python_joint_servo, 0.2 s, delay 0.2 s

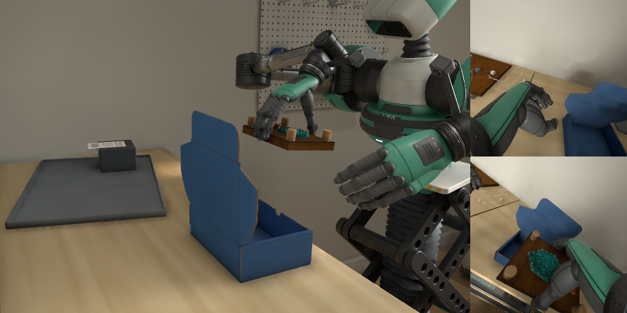R joints 100 28 -76 119 55 -99 87, 464 9 224, 12 6 -99, 99 -4 11, 96, tips 15 -17 120, 21 113 120, 4 111 123, -13 111 120, -28 104 102. L joints 30 50 4 107 74 -65 51, 569 280 221, 23 -78 -59, -96 -29 0, 30, tips 15 -25 125, 21 -69 125, 4 -69 125, -12 -70 122, -27 -72 109. Torso joints 233. Base. Camera 1082 730 430, -54 -80 -26, -83 55 1
right.servo_j([1.751, 0.493, -1.320, 2.077, 0.963, -1.730, 1.515])
right.gripper.move(0.096)
right.move_thumb(0.015, -0.017, 0.120)
right.move_index(0.021, 0.113, 0.120)
right.move_middle(0.004, 0.111, 0.123)
right.move_ring(-0.013, 0.111, 0.120)
right.move_little(-0.028, 0.104, 0.102)
left.servo_j([0.521, 0.878, 0.065, 1.868, 1.292, -1.139, 0.888])
left.gripper.move(0.030)
left.move_thumb(0.015, -0.025, 0.125)
left.move_index(0.021, -0.069, 0.125)
left.move_middle(0.004, -0.069, 0.125)
left.move_ring(-0.012, -0.070, 0.122)
left.move_little(-0.027, -0.072, 0.109)
torso.move(0.233)
base.move(0.000, 0.000, 0.000)

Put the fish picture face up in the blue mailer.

right.servo_j([1.750, 0.500, -1.317, 2.080, 0.965, -1.728, 1.512])
right.move_thumb(0.013, -0.008, 0.122)
right.move_index(0.021, 0.103, 0.124)
right.move_middle(0.005, 0.103, 0.125)
right.move_ring(-0.012, 0.106, 0.122)
right.move_little(-0.028, 0.105, 0.102)
left.servo_j([0.525, 0.877, 0.060, 1.871, 1.287, -1.139, 0.893])
left.move_thumb(0.015, -0.024, 0.125)
base.move(-0.011, 0.062, -0.071)
